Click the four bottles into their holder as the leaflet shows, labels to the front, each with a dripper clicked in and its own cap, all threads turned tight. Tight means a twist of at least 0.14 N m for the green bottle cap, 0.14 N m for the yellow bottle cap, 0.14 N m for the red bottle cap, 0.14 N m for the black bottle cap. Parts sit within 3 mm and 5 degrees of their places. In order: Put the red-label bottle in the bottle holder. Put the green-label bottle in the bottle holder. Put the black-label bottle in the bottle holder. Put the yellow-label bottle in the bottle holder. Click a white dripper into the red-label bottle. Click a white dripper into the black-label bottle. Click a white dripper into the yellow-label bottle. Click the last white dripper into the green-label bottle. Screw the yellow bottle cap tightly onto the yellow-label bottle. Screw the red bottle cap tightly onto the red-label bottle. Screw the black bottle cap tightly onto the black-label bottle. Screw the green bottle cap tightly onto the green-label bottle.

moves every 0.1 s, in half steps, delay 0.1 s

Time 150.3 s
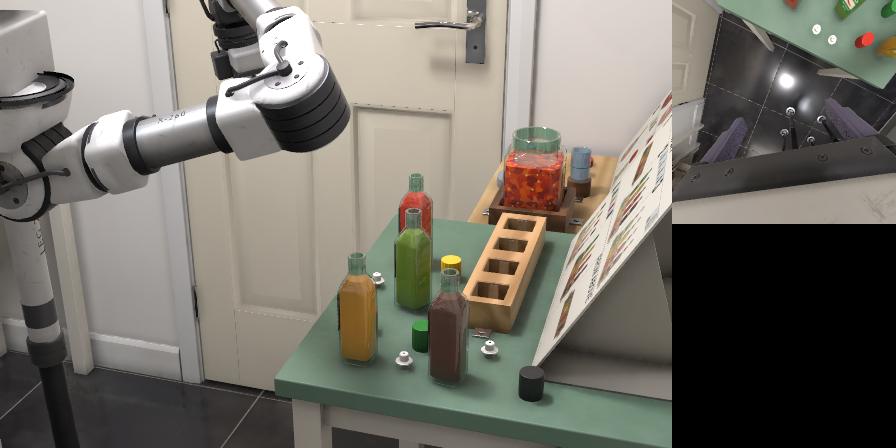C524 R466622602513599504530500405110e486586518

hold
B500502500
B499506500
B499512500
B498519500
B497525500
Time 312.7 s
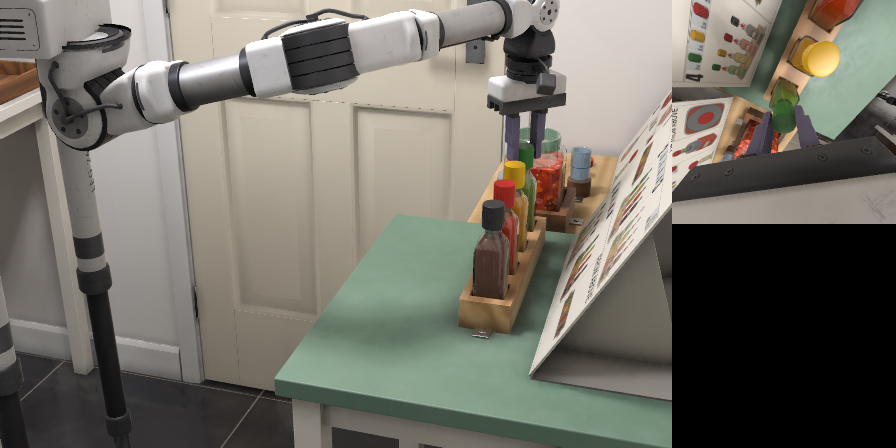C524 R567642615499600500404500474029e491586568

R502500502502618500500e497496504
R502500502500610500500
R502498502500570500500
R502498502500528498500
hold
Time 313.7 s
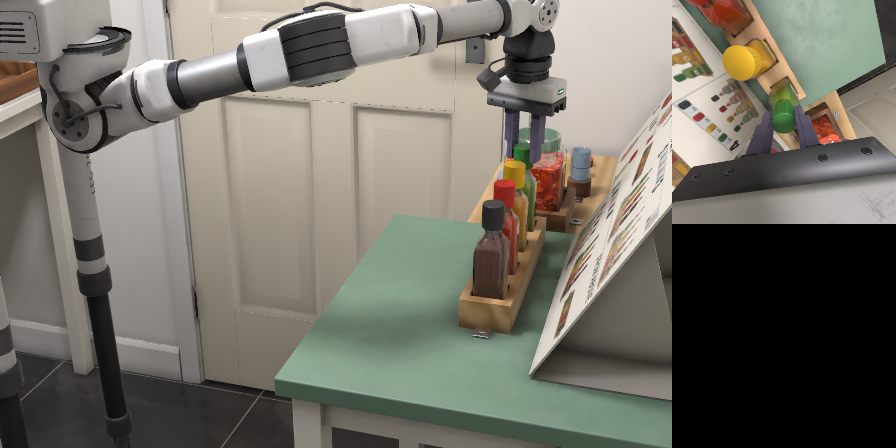C524 R567642615500600501422499563029e490584568

hold
hold
R500502498500492500500
R500500498500454500500
R500500500500412500500
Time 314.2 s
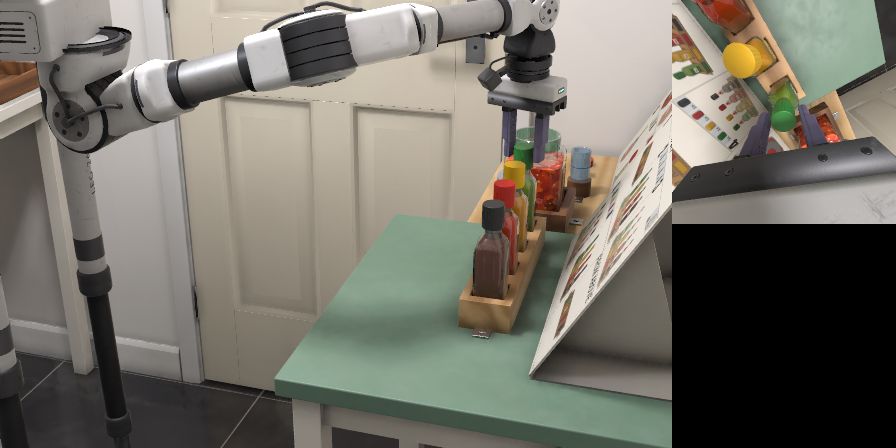C524 R567642615500600501421499561040e490584569

R500500500500388500500
R500502500500382498500
R500500500500382498500
R500500500498382500500
R500500500498384500500
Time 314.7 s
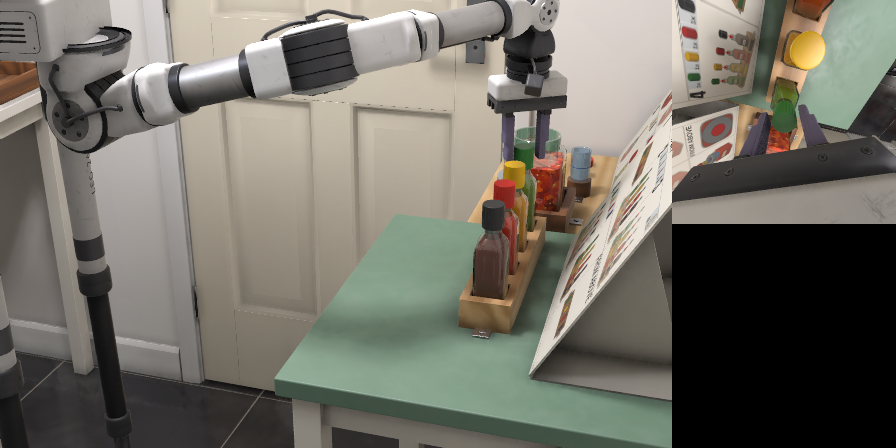C524 R567642615500600501403500474040e491586568

R500502500500384500500
R498500500500384500500
R500500500500382500500
R500500500500382498500
R500500500500382498500
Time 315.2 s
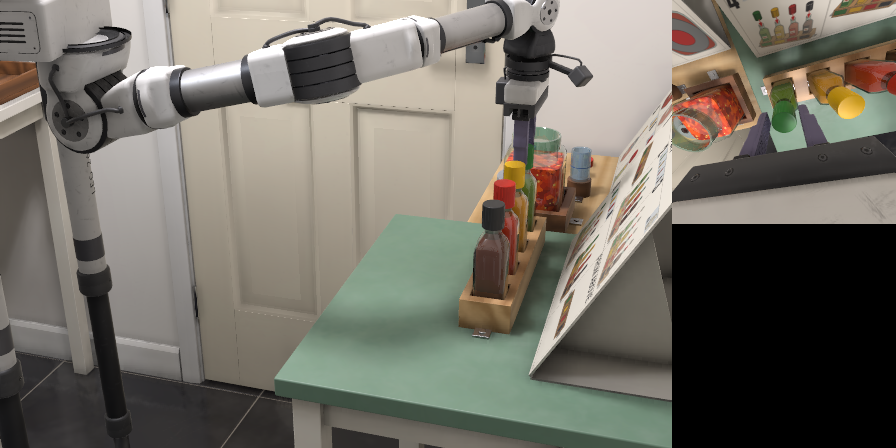C524 R567642615499600501474500403040e491589567

R500500500498384500500
R500500500498384500500
R500502500500382500500
R500500498500390500500
R500500500500430500500
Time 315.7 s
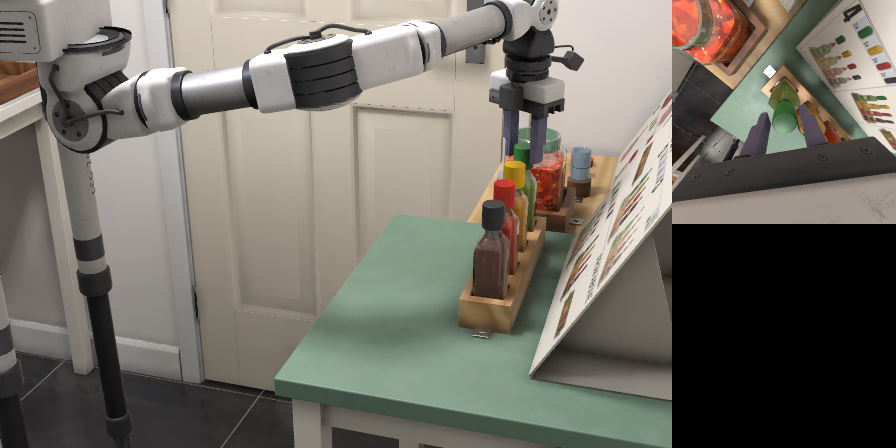C524 R567642615500600500571500429040e492591567

R500500502500472500500
R500500500
R500500500500500500460
R500500500
hold
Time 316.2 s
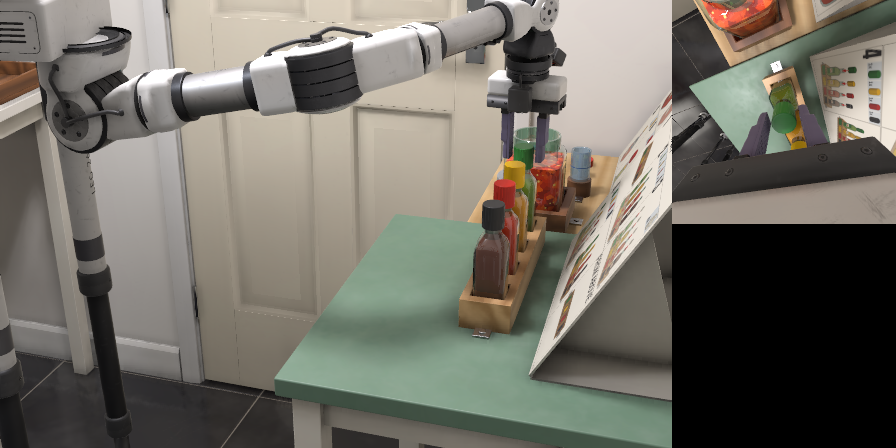C524 R567642615500600500589501455040e492592567

hold
hold
hold
R500500500500508500500
R500500500500542500500
R500500500500580500500
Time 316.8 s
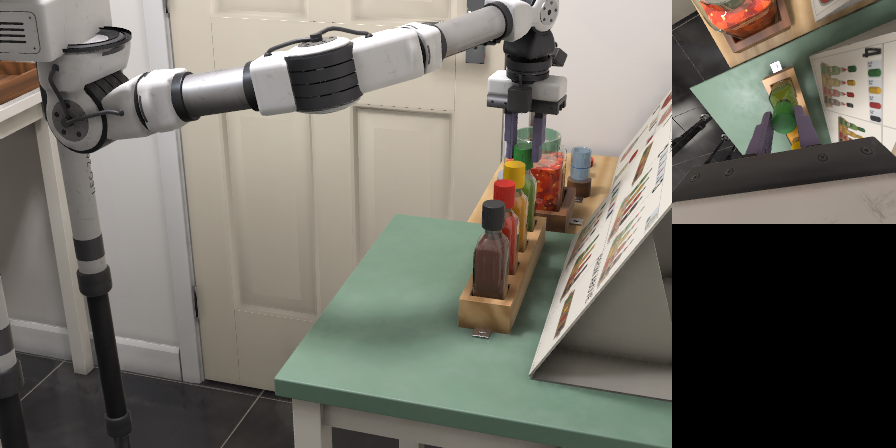C524 R567642615500600500587501451030e492592567

R500500500500600500500
R500500500500604500500
R500500500502604500500
R500500500502604500500
R500500500500604500500
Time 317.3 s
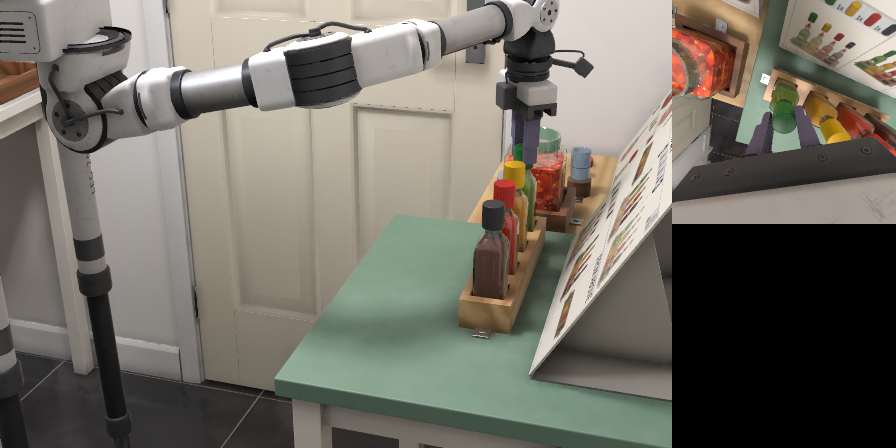C524 R567642615500600501517501401030e491590567

R500500500502606500500
R500500502502606500500
R500500502502604500500
R500500502502604500500
R500500502502604500500
